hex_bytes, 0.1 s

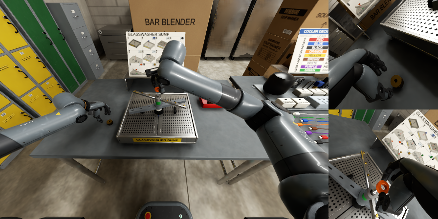R -28 322 462, 0 100 1, -41 -1 91, 14, tips 17 25 107, 26 67 109, 6 45 64, -13 42 57. L -355 489 430, 0 100 0, -20 0 -98, 43, tips 17 -17 123, 26 -77 125, 6 -76 125, -13 -40 66. Base. Head 0 45. Camera 554, 0 71 71, 100 0 0

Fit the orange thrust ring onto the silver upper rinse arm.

8027FB821800800800FFF8008008008008008008008008008008008008207FF82E8008008008CD7FF7F28007F980F800800800800800800800800800800800800
